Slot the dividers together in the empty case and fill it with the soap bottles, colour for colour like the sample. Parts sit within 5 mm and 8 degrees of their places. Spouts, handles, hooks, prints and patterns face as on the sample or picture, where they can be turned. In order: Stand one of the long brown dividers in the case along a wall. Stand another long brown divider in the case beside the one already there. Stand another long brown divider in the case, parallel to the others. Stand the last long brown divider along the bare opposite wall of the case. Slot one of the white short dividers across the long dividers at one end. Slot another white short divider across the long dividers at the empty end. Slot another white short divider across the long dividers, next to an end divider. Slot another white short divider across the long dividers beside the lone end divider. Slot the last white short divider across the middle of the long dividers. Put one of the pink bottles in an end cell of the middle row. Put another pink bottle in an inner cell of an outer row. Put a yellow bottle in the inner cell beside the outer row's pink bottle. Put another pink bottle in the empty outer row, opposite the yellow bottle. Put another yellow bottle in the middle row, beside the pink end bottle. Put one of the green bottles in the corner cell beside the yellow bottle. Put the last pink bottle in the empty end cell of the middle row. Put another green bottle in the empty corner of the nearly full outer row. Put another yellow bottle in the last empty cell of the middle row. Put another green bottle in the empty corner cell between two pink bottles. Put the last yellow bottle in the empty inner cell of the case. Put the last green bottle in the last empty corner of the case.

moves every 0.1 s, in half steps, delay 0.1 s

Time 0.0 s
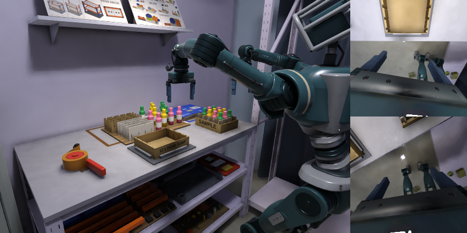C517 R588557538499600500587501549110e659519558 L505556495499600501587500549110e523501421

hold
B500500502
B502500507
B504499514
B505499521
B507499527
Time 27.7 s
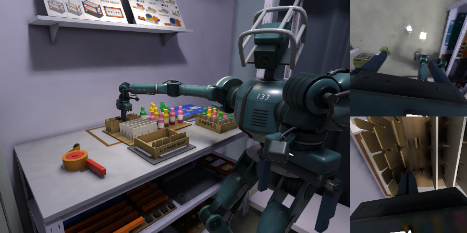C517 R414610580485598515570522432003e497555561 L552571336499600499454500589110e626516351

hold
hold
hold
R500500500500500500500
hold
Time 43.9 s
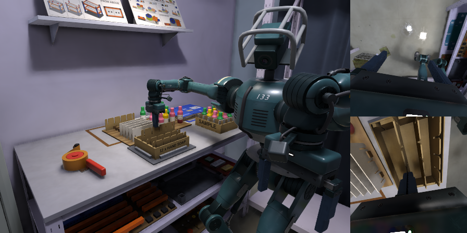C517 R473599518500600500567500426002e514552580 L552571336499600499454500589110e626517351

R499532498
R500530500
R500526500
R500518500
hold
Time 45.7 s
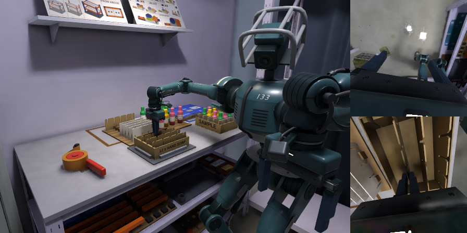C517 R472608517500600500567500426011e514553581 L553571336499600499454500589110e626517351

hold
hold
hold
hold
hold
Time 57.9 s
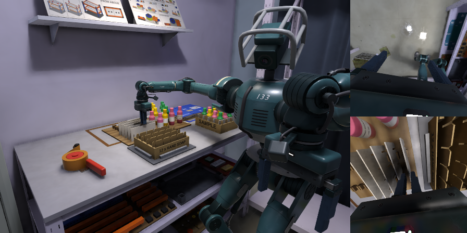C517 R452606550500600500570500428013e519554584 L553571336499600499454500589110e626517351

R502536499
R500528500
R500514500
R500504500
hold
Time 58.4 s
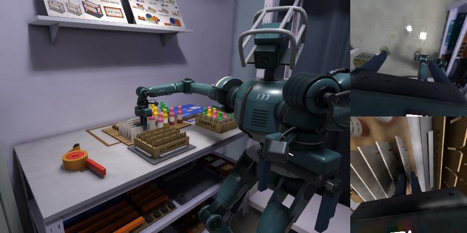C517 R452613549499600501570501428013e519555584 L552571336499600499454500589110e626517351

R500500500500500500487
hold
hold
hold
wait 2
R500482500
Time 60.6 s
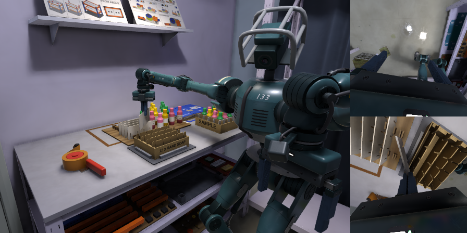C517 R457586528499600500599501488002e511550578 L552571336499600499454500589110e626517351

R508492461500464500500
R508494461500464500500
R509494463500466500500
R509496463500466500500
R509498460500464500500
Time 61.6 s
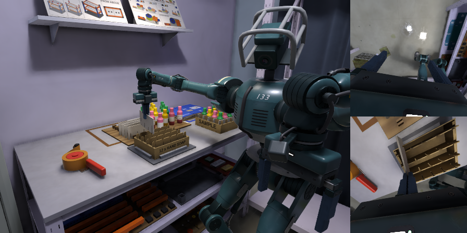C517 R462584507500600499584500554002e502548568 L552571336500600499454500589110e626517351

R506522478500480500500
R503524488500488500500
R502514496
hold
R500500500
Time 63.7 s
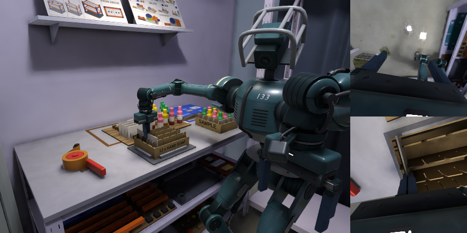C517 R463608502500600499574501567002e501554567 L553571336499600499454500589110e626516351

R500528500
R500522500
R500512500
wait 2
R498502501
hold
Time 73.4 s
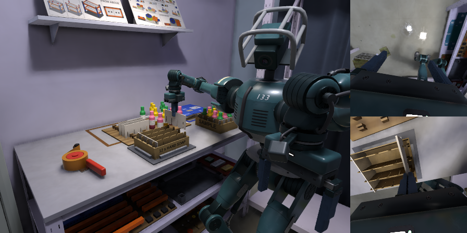C517 R497589533500600499574501567002e538555594 L553571336499600499454500589110e626517351

hold
hold
R500508500
R499518498501500502500e500506500 Le502500499
R500522497
R500522500
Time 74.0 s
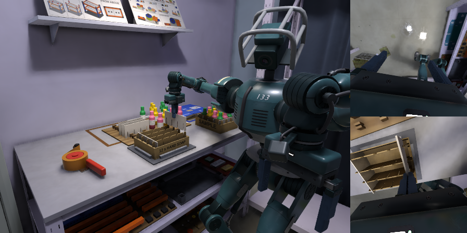C517 R498591533499600499574501567002e539555594 L553571336499600499454500589110e626517351

R501526502
R500528500
R500530500
R500532500
R500532500
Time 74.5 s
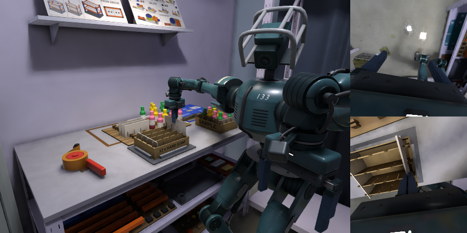C517 R498598533499600500574501567002e541555595 L553571336499600499454500589110e626517351

R500532500
R500532500
R500532500
R498532501503502500500
R498532501
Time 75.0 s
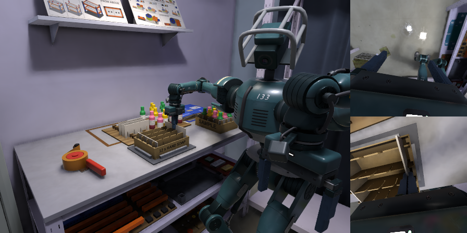C517 R498607533499600499574501567002e542555595 L553571336499600499454500589110e626517351

R500528500500500500500
R500522500
hold
R498510501
hold
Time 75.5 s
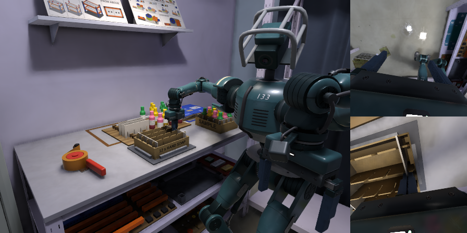C517 R498612533499600500574501567002e542554595 L553571336499600499454500589110e626517351

hold
R498502501500500500500
hold
hold
R500502500
R500500500
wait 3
R500500500500500500511
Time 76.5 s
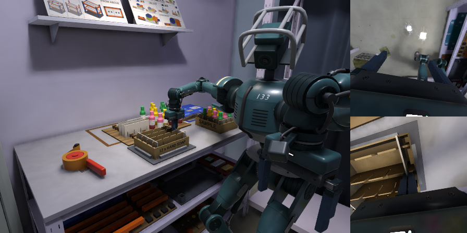C517 R498612533499600500574501567002e542554595 L553571336499600499454500589110e626517351

hold
hold
hold
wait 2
R500488500
R500470500
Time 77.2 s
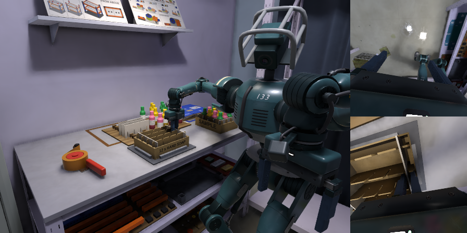C517 R498612533499600500574501567013e542554595 L553571336499600499454500589110e626517351

R498446501501502502500
R491428505501506502500
R480430510500516500500
R467444516499526498500
R457462520499532498500
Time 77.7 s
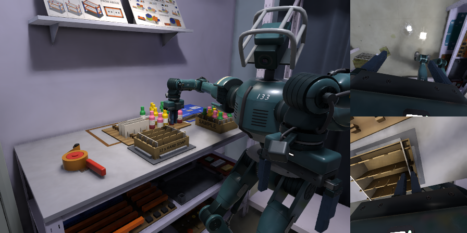C517 R495597534499600500578501562013e540554594 L553571336499600499454500589110e626517351

R454474523500534500500
R454484523502536499500
R454490523502536499500
R454494523501534502500
R456496524501536502500
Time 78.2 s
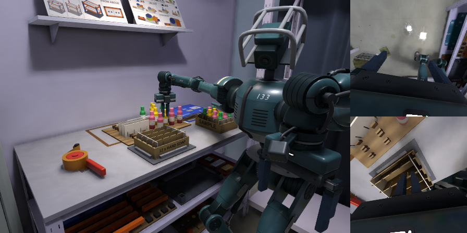C517 R483590540500600500594500534013e534553592 L553571336499600499454500589110e626517351

R454500523500536500500
R453502524500536500500
R453504524500534500500
R454506523501534502500
R453508521501536502500
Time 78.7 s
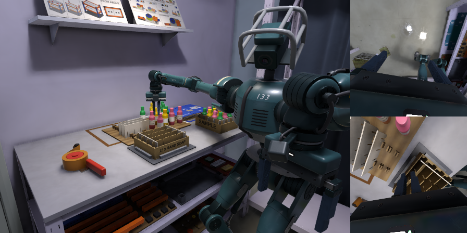C517 R470590547500600500600500500013e529553590 L553571336499600499454500589110e626517351

R454510523500536500500
R454512523500536500500
R454512523500536500500
R454514523501534502500
R454516523501534502500
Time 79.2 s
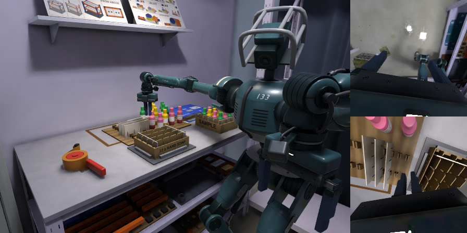C517 R457593553501600500594499466013e523553587 L553571336499600499454500589110e626517351

R454518523500536500500
R453520521500534500500
R456522521501532502500
R460524521501530502500
R471524515500522500500
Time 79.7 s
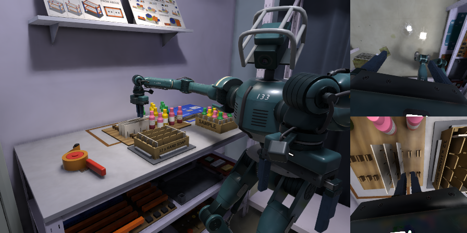C517 R444598559501600501578500437013e515554582 L552571336499600499454500589110e626517351

R482522509500514500500e491496492 Le500500500
R491512505
R497502500
hold
hold
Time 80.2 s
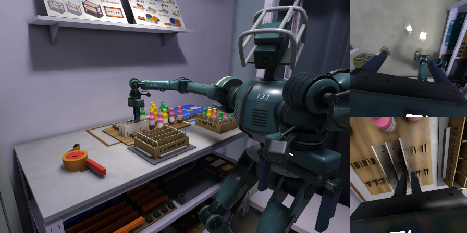C517 R440603562501600501570500428013e513553579 L553571336499600499454500589110e626517351

R500512500500500503500
R501526502
R501536502
R500536500
R500532500
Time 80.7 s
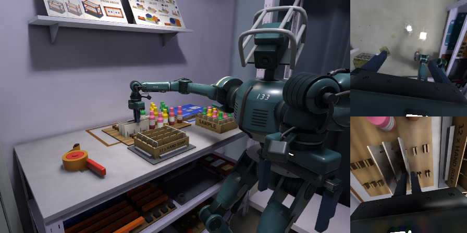C517 R440608562500600500570501429013e513554580 L553571336499600499454500589110e626517351

R500526500
R501516502501502502500
hold
R500500500500500500500
R500500500500500500487
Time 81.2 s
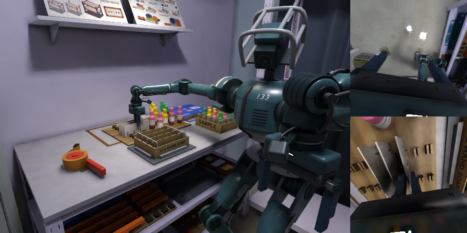C517 R440613562499600501569501428013e514555580 L553571336499600499454500589110e626517351

hold
hold
hold
hold
hold
R500482500
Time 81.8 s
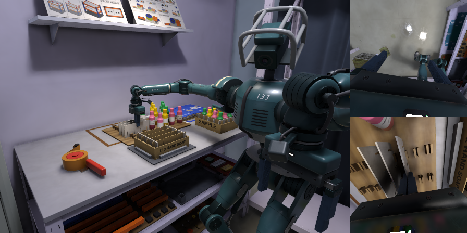C517 R440613562499600501569501428002e514555580 L553571336499600499454500589110e626517351

R500462500500498500500
R503442498500496500500
R508432494500492500500
R519438485500484500500
R530450477500474500500
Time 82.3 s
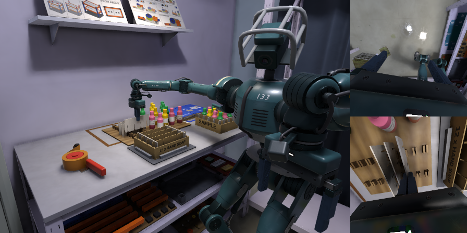C517 R441602561499600501572501430002e514553581 L552571336499600499454500589110e626517351

R536462475499468498500
R539470472499466498500
R538476471500464500500
R538480471500464500500
R541484471500464497500
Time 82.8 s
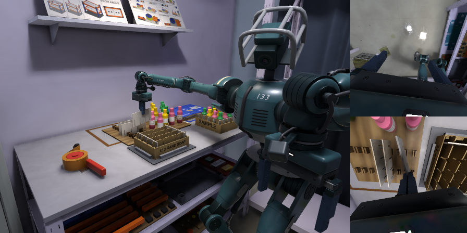C517 R450591554498600500589502454002e519553584 L553571336499600499454500589110e626517351

R540486469499464498500
R538488471500464500500
R538488471500466500500
R538490471499466498500
R539492472499464498500
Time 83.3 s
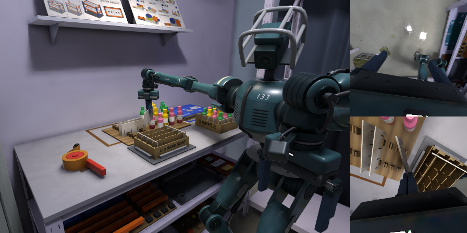C517 R461587546499600500599501487002e523552586 L553571336499600499454500589110e626517351

R539492472500464500500
R538494471500464500500
R538496471502466499500
R540496469500466497500
R538498471499464498500
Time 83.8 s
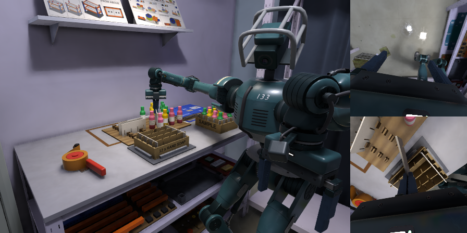C517 R472586538499600500598501521002e525552588 L553571336499600499454500589110e626517351

R538500471500464500500
R538502471500464500500
R538504471500466500500
R538506473499468498500
R533510477499470498500
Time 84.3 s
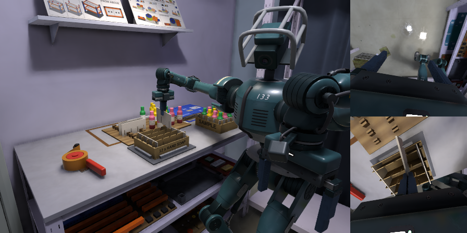C517 R483586530499600500585501553002e526552588 L553571336499600499454500589110e626517351

R522514483500478500500
R514514489500488500500
R508508494500494500500
hold
hold
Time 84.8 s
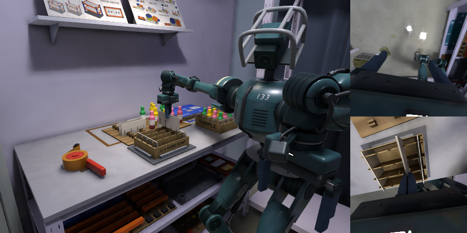C517 R489589525499600500574501567002e526552589 L553571336499600499454500589110e626517351

hold
R498510501499500498500
R497520500
R498524501
R500524500
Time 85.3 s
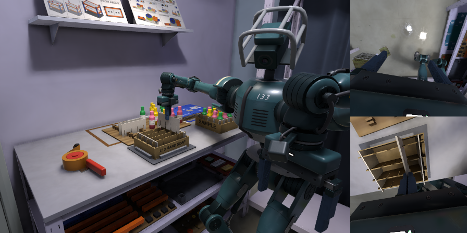C517 R489591525500600499574501567002e527553589 L553571336499600499454500589110e626517351

R500524500
R500526500
R500530500
R500532500
R500532500
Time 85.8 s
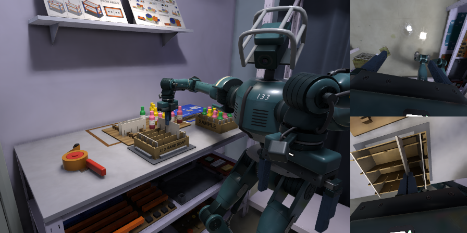C517 R489599525500600499574501567002e528553590 L553571336499600499454500589110e626517351

R500532500
R498534501
R500534500
R499532498
R499532498
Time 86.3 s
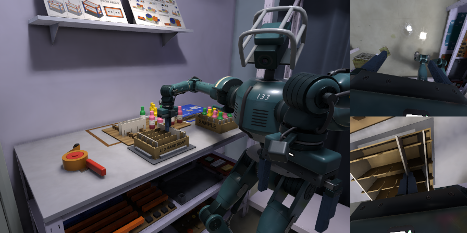C517 R489608525500600499574501567002e529553590 L553571336499600499454500589110e626517351

R500528500
R500522500
R498512501
hold
hold
R498502501
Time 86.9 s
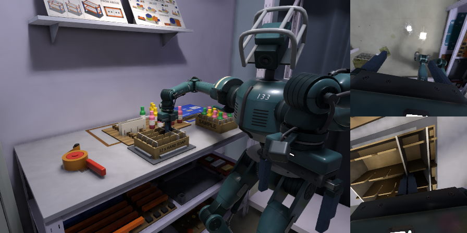C517 R489612525500600499574501567002e529553590 L553571336499600499454500589110e626517351

hold
hold
hold
R500500500
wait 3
R500500500500500500511
hold
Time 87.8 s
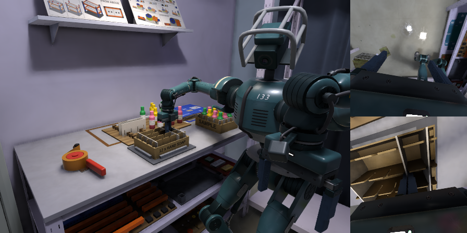C517 R489612525500600499574501567002e529553590 L553571336499600499454500589110e626517351

hold
hold
hold
hold
R500488500
R498470501
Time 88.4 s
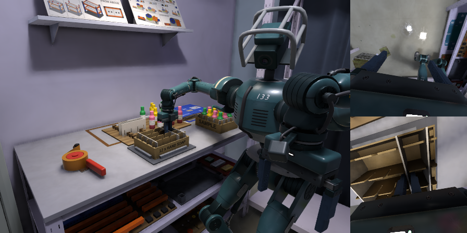C517 R489612525500600499574501567013e529553590 L552571336499600499454500589110e626517351

R497444502500502500500
R492426506500508500500
R481430515500516500500
R470446523500524500500
R463462531502532499500
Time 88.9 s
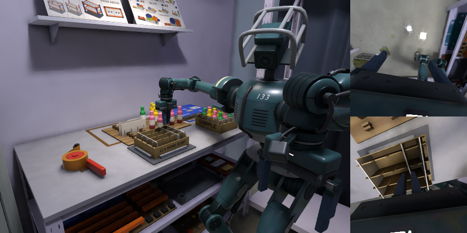C517 R485596528499600499580501560013e528552590 L553571336499600499454500589110e626517351

R458474535502536499500
R456484534500536500500
R456490534500534500500
R457494533500534500500
R457498533501536502500
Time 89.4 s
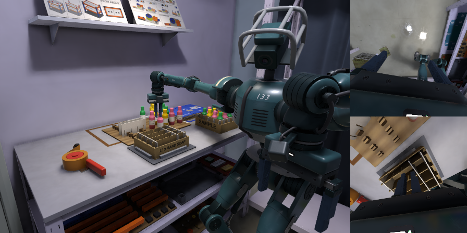C517 R474590537500600499595500531013e527552589 L553571336499600499454500589110e626517351

R457500536501536502500
R457502536500536500500
R456504534500536500500
R456506534500534500500
R456508534501534502500
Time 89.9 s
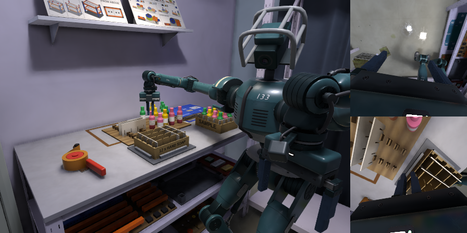C517 R461591547500600499600500497013e524553587 L553571336499600499454500589110e626517351

R457510533503536500500
R457510533500536500500
R457512533500536500500
R456514534501536502500
R456516534501534502500
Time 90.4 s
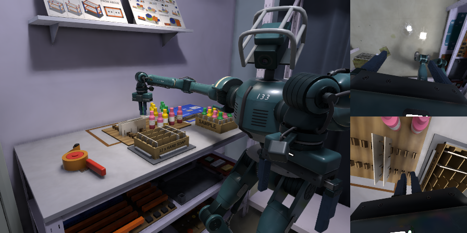C517 R449594556500600500593500463013e519553584 L553571336499600499454500589110e626517351

R457518533500534500500
R457520533500536500500
R459522532500534500500
R464524528503530500500e475500481
R473524521503522500500e483500485
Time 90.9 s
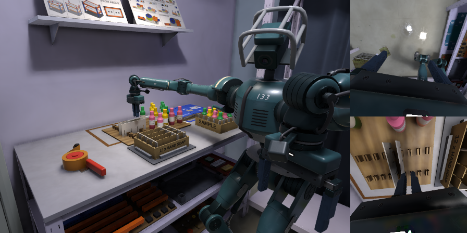C517 R438599565501600500576499435013e512555578 L552571336499600499454500589110e626517351

R480522513501514502500e487500490
hold
R498502501
R501500502
hold
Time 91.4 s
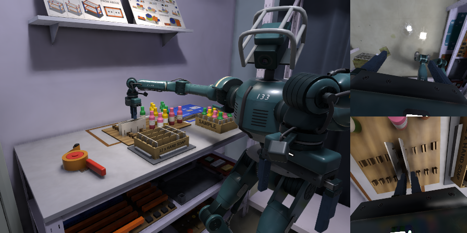C517 R434603568500600501570500428013e509555576 L553571336499600499454500589110e626517351

R500502500
R501512502
R504524505500500503500
R504534505
R502536503
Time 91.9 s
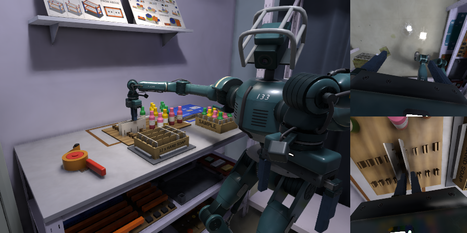C517 R435606568499600501570501429013e510555577 L552571336499600499454500589110e626517351

R501532502
R500526500
R500516500
hold
hold
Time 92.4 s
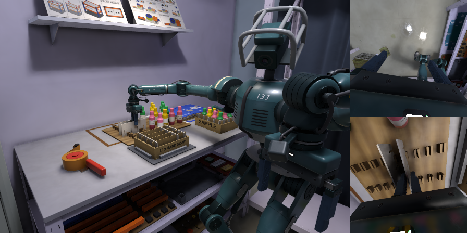C517 R435613569499600501570501429013e510557577 L552571336499600499454500589110e626517351

R500498500500500500487
hold
hold
hold
hold
